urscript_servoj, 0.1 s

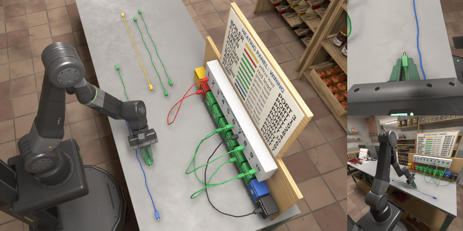R joints -8 37 115 -54 49 143, 450 -122 17, 0 -61 -79, -100 1 0, 13. Torso joints 409. Base. Camera 377 -622 1178, 18 49 -85, 94 -35 0
servoj([-0.1365, 0.6470, 2.0151, -0.9452, 0.8475, 2.4931])
rq_move(225)
set_torso([0.409])
set_base([0.000, 0.000, 0.0000])

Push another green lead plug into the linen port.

servoj([-0.1377, 0.6137, 2.0093, -0.9224, 0.8682, 2.4481])
rq_move(255)
set_base([0.000, 0.000, 0.0001])
